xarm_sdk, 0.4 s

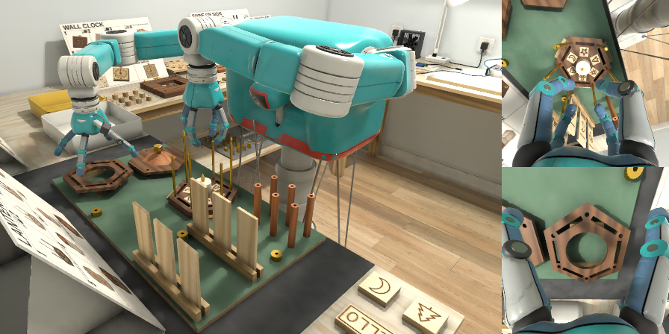R 531 -201 86, -1 0 -100, 72 -70 -1, 126, tips 0 -94 109, 94 0 110, 0 94 110, -94 0 110. L 378 38 180, 0 0 -100, -94 -34 0, 45, tips 0 29 123, 29 0 123, 0 -29 123, -29 0 123. Base. Camera 836 662 524, -61 -63 -48, -73 68 2
right.set_servo_cartesian([531.0, -201.3, 85.7, -179.7, 0.6, 45.7])
right.set_gripper_position(850)
right.move_thumb(0.0, -93.6, 108.7)
right.move_index(94.0, 0.0, 109.7)
right.move_middle(0.0, 94.0, 109.7)
right.move_ring(-94.0, 0.0, 109.7)
left.set_servo_cartesian([377.6, 38.4, 179.8, -179.8, 0.1, -69.9])
left.set_gripper_position(304)
left.move_thumb(0.0, 29.2, 123.0)
left.move_index(29.3, 0.0, 123.1)
left.move_middle(0.0, -29.3, 123.1)
left.move_ring(-29.3, 0.0, 122.9)
base.move(0.0, 0.0, 0.0)

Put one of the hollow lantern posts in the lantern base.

right.set_servo_cartesian([531.2, -200.5, 85.7, -179.7, 0.6, 45.7])
right.move_thumb(0.0, -93.7, 108.9)
right.move_index(94.4, 0.0, 109.4)
right.move_middle(0.0, 94.4, 109.4)
right.move_ring(-94.4, 0.0, 109.4)
left.set_servo_cartesian([361.6, 139.3, 168.4, -180.3, 0.2, -46.8])
left.set_gripper_position(303)
left.move_thumb(0.0, 28.5, 123.0)
left.move_index(29.1, 0.0, 123.1)
left.move_middle(0.0, -29.2, 123.0)
left.move_ring(-29.4, 0.0, 122.9)
